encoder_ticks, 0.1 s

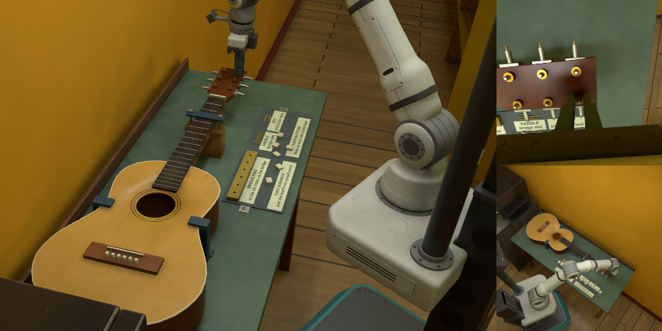R joints 5 38 85 0 58 -33, 664 -51 120, 0 0 -100, 47 -88 0, 12. Torso joints 429. Base. Camera -342 1083 940, 51 -61 -61, -74 -67 5
2103,2476,3011,2048,2705,1675,12,429,0,0,2048

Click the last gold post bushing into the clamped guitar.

2103,2476,3013,2048,2703,1675,27,429,0,0,2048
